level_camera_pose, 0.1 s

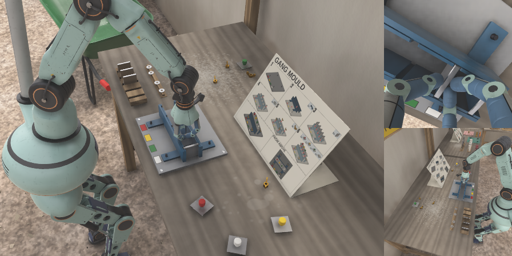R -26 1003 984, -1 100 5, 38 5 -93, 9, tips 0 -15 146, 8 8 144, -8 7 143. Base. Camera 1076, 0 70 71, 100 0 0
R494751496499600505538505407009t500500500i500500500m500500500 B500500500

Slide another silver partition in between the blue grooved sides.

R492744499499600506538506407024t500493500i509503502m489504502
